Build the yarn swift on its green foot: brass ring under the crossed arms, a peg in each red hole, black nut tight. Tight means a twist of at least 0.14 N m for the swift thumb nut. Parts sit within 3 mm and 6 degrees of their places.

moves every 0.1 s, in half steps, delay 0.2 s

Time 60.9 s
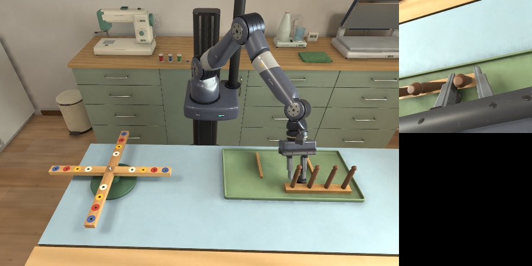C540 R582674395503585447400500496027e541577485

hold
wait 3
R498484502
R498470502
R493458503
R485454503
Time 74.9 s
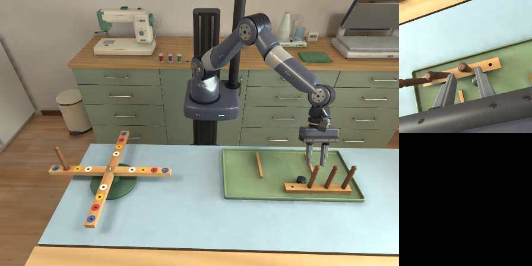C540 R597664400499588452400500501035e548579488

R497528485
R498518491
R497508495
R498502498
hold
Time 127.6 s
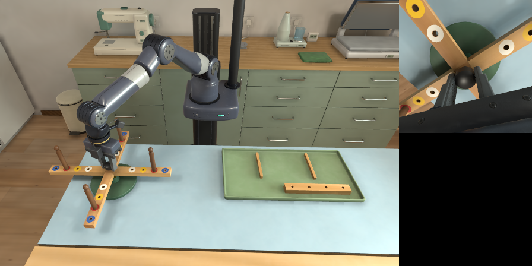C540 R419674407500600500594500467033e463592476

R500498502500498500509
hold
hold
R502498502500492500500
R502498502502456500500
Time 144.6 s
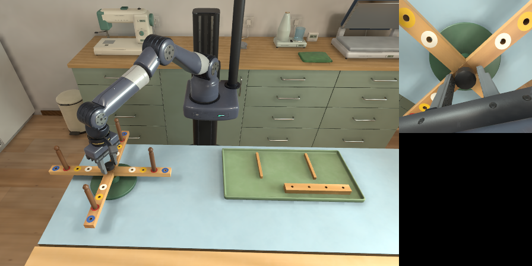C540 R419675407500600500462500407042e462592476

R502498500500438502500
hold
hold
R502498502500500500460
hold
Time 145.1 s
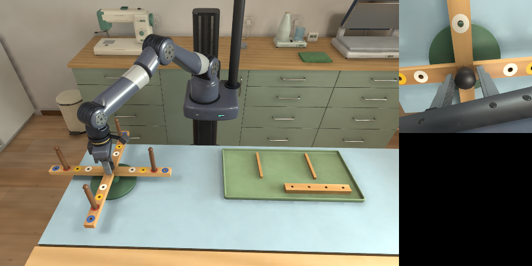C540 R419675407500600500519500402042e462592476

hold
R500498502
R500498502500508500500
R500498502500546500500
R500498502500586500500
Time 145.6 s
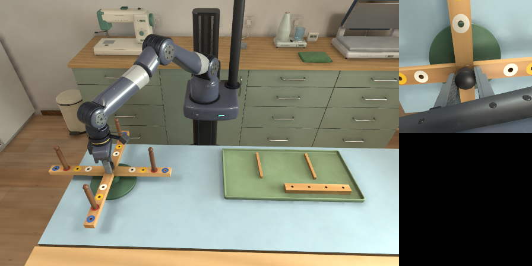C540 R419675407500600500518500402033e462592476

R500498502498604500500
R500498502498604500500
R500498502498604500500
R500498502498606500500
R500498502496606499500
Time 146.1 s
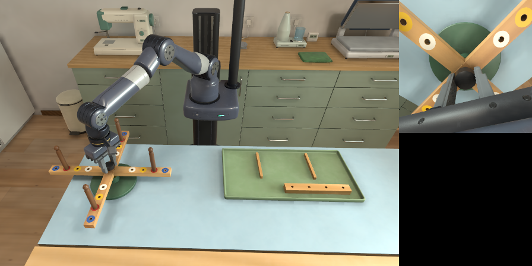C540 R419675407500600501440500420033e463592476

R500498502496606499500
R500498502496606499500
R500500502498606500500
R500500502498606500500
R500500502498604500500
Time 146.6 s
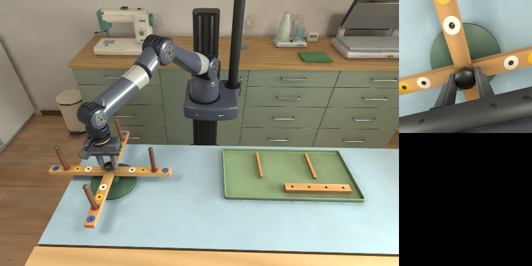C540 R419675407500600500400500509033e462592476

R500500502498606500500
R500500502498606500500
R500500502496608499500
R500500502496604499500
R500500502496604499500
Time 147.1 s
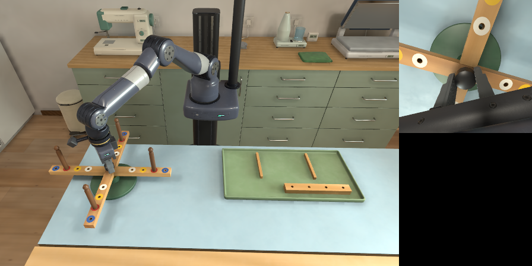C540 R419675407500600501454499589033e462593476

R500500502496606499500
R500500502496606501500
R500500502496606501500
R500500502496608501500
R500500502496608501500
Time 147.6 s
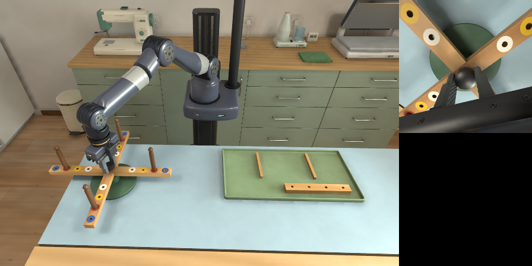C540 R419675407500600502550498587033e462593476

R500500502496606501500
R500500502498604502500
R500500502498608502500
R500500502498598502500
R500500502500562502500
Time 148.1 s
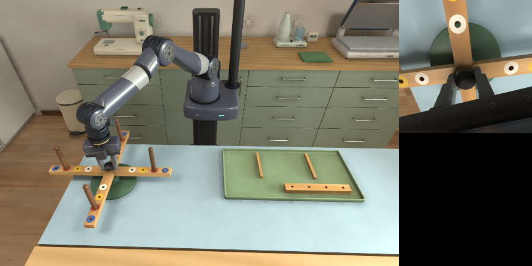C540 R419675407501600501600499504033e462593476

R500500502500520502500
hold
R500500502500500502500
R500500502500500502510
R500500502500500502509
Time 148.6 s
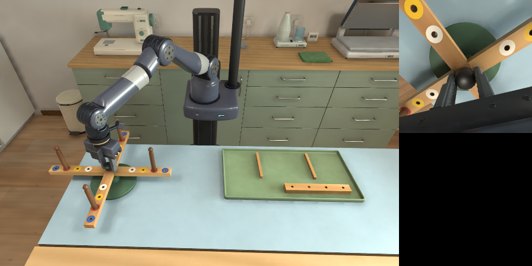C540 R419675407501600500594499467033e462593476

hold
hold
R502496502500492500500
R502496502500456500500
R500498502500418500500
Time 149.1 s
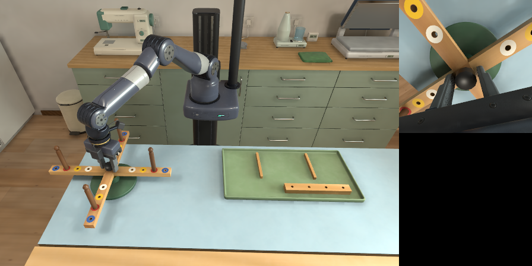C540 R419675407500600500595500469042e462592476

R500498502500402502500
R500498502500398502500
R502498500502396500500
R502498500502398500500
R502498502500398500500
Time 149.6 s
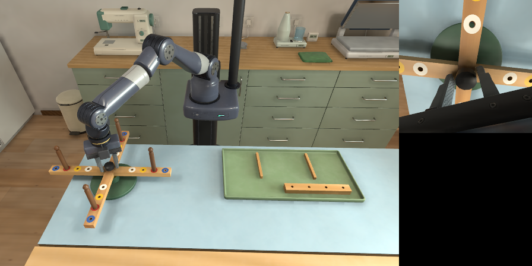C540 R419675407500600500584500555042e462592476

R501498504500396500500
R500498502502396502500
R500498500502398502500
R502498500500398500500
R502500502500398500500
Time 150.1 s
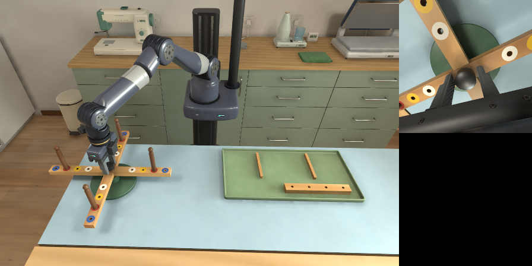C540 R419675407500600500501500600042e463592476

R499498504502396500500
R500498502502398500500
R502498502500398500500
R502498502500396502500
R502498502502398502500
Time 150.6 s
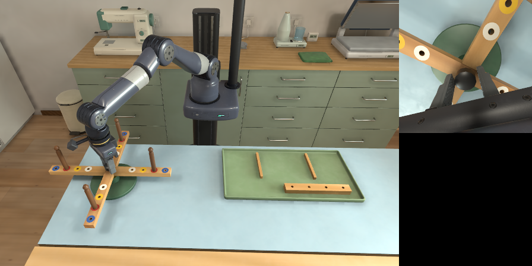C540 R419675407500600500418500557042e462592476

R502498502502396500500
R500498502500396500500
R500498502500396502500
R502498502502398502500
R502498500502398500500
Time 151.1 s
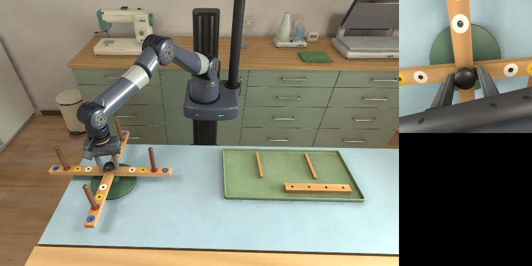C540 R419675407500600500404500472042e462592476

R500498500502396500500
R500498502500404500500
R502498502500440500500
hold
hold
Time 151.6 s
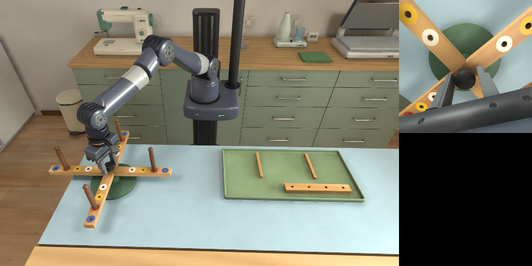C540 R419675407500600500463500407042e462593476

R502498502500500500460
hold
hold
R500498502
R500498502500508502500
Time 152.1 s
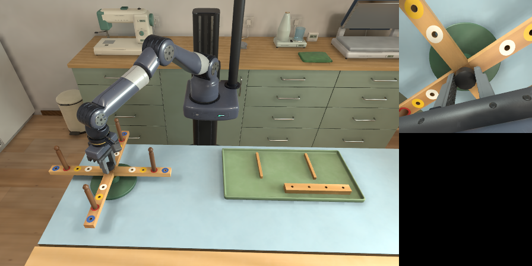C540 R419675407500600500467501406033e462593476

R500498502498546502500
R500498502498586500500
R500500502498602500500
R500500502498606500500
R500500502498610500500
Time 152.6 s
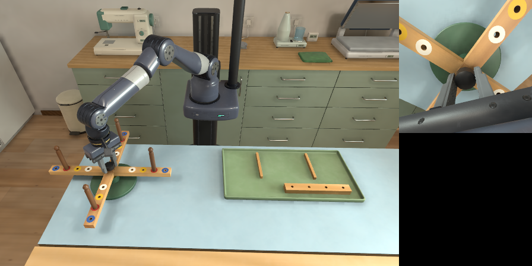C540 R419675407500600501423501436033e462593476

R500500502496608499500
R500500502496608499500
R500500502498606500500
R500500502498606500500
R500500502498608500500
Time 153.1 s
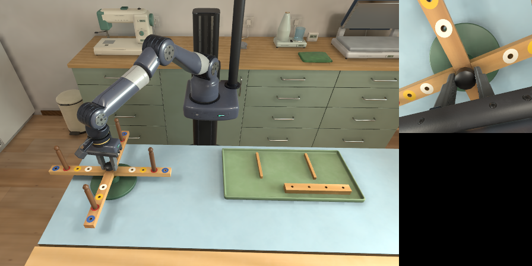C540 R419675407500600500406500533033e462592476

R500500502498610500500
R500500502498608500500
R500500502496608499500
R500500502496608499500
R500500502496610499500
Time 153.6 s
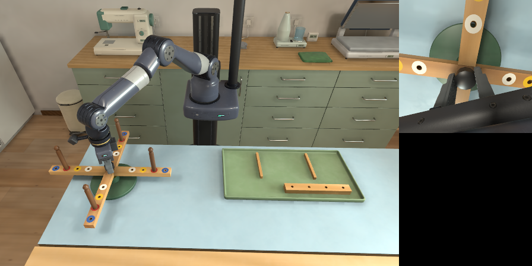C540 R419675407500600501469499595033e462593476

R500500502496610499500
R500500502496608501500
R500500502496606501500
R500500502496592501500
R500500502496576501500
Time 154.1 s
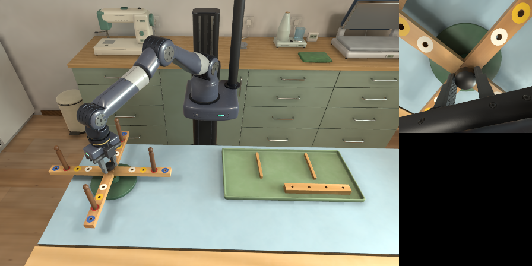C540 R419675407501600501572499569033e462593476

R500500502498558502500
R500500502498544502500
R500500502498534502500
R500500502500526502500
R500500502500514502500
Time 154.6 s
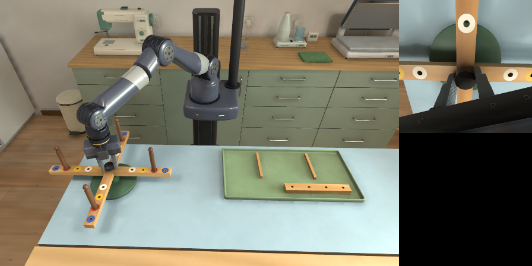C540 R419675407501600500597499526033e462593476

hold
R500498502500502502500
hold
R500500502500502502514
hold
hold
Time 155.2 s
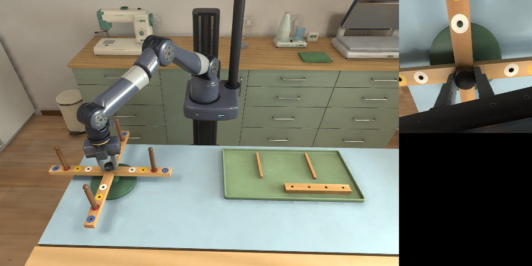C540 R419675407501600500598499518033e462593476

hold
R502494502500500502514
R502478502
R500458502
R500430502
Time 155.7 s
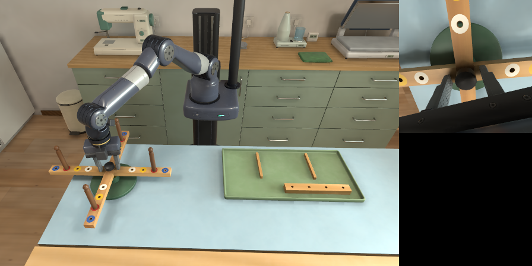C540 R419675407500600500599500517055e462592476

R501408504
R508398510
R514398520
R521408533
R525424543
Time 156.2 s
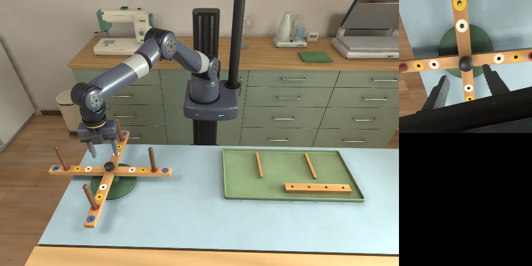C540 R420656408500600500599500517061e465586479

R522448538
R515470524
R508488512
R503496505
hold
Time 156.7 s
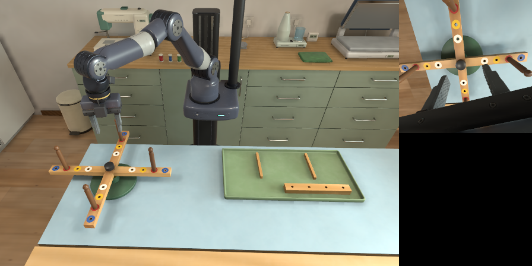C540 R425638416499600500599501517061e470574488

hold
hold
hold
hold
hold
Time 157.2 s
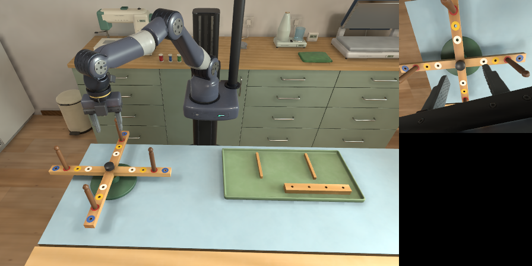C540 R425638416500600500599500517061e470574488

hold
hold
hold
hold
hold
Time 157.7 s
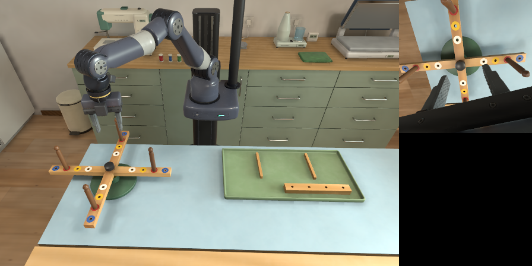C540 R425638416500600500599500517061e470574488

done
